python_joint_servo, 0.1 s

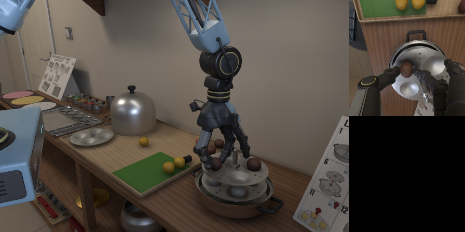R joints 0 32 0 119 -1 29 -15, 620 5 949, 0 -1 -100, 96 29 -1, 29, tips 0 -28 176, 30 101 173, 0 25 177, -30 100 174. Torso joints 566. Camera 260 -597 1328, 34 88 -34, 93 -37 -1
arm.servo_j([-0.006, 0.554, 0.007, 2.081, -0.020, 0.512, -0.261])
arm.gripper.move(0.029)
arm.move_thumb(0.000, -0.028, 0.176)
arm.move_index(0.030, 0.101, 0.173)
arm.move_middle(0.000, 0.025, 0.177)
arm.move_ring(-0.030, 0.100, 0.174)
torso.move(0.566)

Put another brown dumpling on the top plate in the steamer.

arm.servo_j([-0.006, 0.552, 0.007, 2.081, -0.020, 0.512, -0.261])
arm.gripper.move(0.015)
arm.move_thumb(0.000, -0.026, 0.175)
arm.move_middle(0.000, 0.023, 0.177)
